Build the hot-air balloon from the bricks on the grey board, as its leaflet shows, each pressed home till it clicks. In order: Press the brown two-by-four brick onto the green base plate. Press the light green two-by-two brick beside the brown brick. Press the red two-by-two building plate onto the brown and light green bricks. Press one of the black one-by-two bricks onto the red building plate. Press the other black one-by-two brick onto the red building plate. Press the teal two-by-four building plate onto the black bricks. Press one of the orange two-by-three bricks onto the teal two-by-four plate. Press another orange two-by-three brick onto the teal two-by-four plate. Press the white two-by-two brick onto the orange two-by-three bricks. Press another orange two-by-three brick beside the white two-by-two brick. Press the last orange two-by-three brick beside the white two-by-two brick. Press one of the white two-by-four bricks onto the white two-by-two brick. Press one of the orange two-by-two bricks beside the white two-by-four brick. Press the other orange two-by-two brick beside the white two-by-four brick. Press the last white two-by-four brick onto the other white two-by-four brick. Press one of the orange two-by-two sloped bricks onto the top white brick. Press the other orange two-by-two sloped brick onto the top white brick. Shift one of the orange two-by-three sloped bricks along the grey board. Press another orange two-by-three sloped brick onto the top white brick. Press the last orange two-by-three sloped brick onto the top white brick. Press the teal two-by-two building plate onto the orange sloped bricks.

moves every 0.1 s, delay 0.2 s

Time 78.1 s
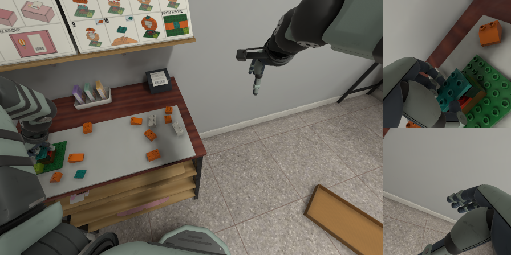C552 R547573350500600500514500599081t513490603i518589604m503590605r489590602e572510262 L360636325500600503596499529015t514479590i514441590m505462553r492463547e414536296

hold
hold
L501501499t501494498i501506498
L501499499t500500499i500501500
L501499499t500501500i500499500
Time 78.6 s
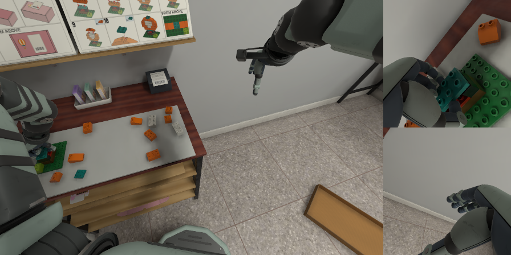C552 R547573350500600500514500599081t513490603i518589604m503590605r489590602e572510263 L360637325500600503596499529015t514480590i514441590m505462553r492463547e414536297

L501498499
Lt500501500
L501498499t500502500i500499500
L501497499t499505501i499497500
L501496499t499505500
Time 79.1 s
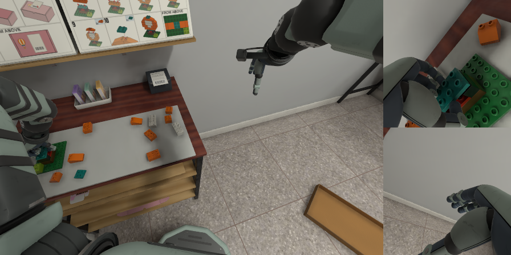C552 R547573350500600500514500599081t513490603i518589604m503590605r489590602e572510262 L360636325501600503596498529018t514481590i514439591m505462553r492463547e414535296

L501493499t499502500
L500491499t500498500i500501501m500502509r500503509
L500489499t501493501i501505501
L501490499499500500500t501490501i501509501m500501508
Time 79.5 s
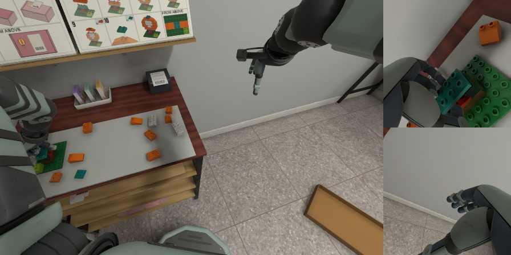C552 R547573350500600500514500599081t513490603i518589604m503590605r489590602e572510262 L360634325501600503596498529024t513486590i514436591m505462553r492464547e415534295

L501493498498499500500t501490500i501510500
L501496498497498500500i501505500
L501498499497498500500t500501499i500501499
Lt500505499i500501499m500500499r500500499
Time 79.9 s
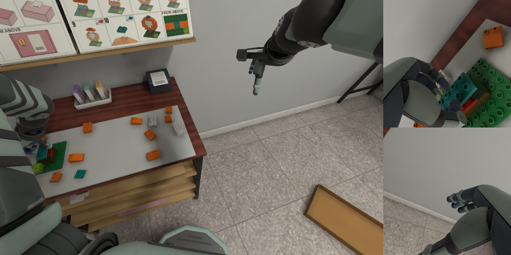C552 R547573350500600500514500599081t513490603i518589604m503590605r489590602e572510262 L360631325501600501595499530008t514476591i515446592m505464562r492466556e416533295

Lt500504500i500502500m500499500r500499500
Lt500499500r500499500
Lt500496501m500500501r500500501
L500501498t500496500
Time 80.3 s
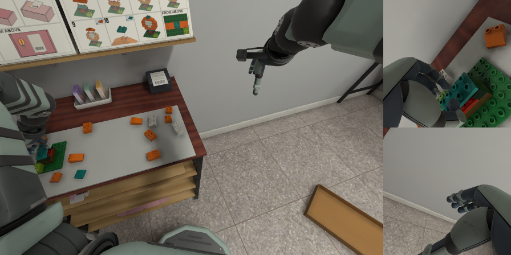C552 R547573350500600500514500599081t513490603i518589604m503590605r489590602e572510262 L360631325501600499595499531010t514478590i515447591m505463562r492466555e416533296

L500504498t500499499i500502499m500500499r500500499
L501506499t500500499i500501500m499500500r500500499
L501506499t500501500m499500500
L501508499t501500500i500501500m500500499r500500499
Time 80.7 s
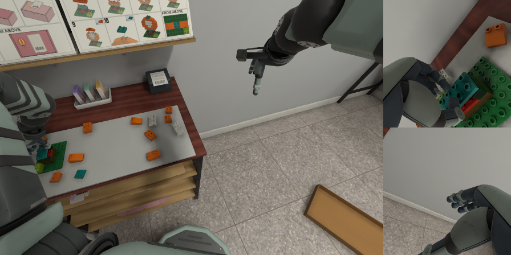C552 R547573350500600500514500599081t513490603i518589604m503590605r489590602e572510262 L360632325501600499595499531006t514474590i515449591m505463562r492466555e416534296

L501511498t500500501m501500498
L501511498i500500501r500500498
L501511498m500500498
L501510499
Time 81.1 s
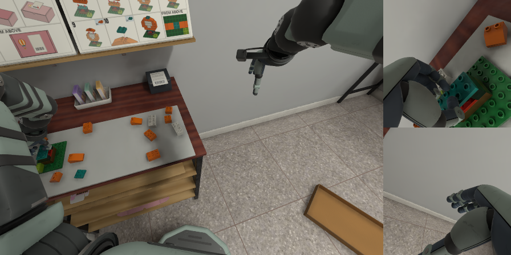C552 R547574350500600500514500599081t513490603i518589604m503590605r489590602e572510263 L359634325500600500595500531004t515474588i515450589m505463561r492466554e415536297

L502503499i500498503m499500500
L502496500i499497503m500500502r500500502
L502493500t500502502i499496503
L501491499t500502501m500500502r500500502
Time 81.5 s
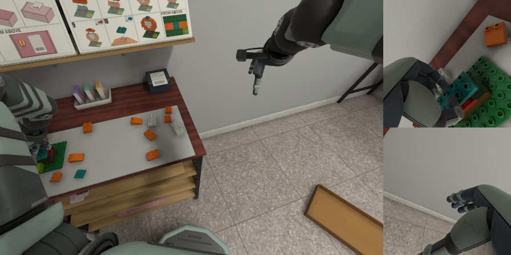C552 R547574350500600500514500599081t513490603i518589604m503590605r489590602e572510263 L360633325500600500595500531004t515473589i516450590m505463560r492466553e416535297

L501491498
L501493498i500499500m500500501
L501496499
hold
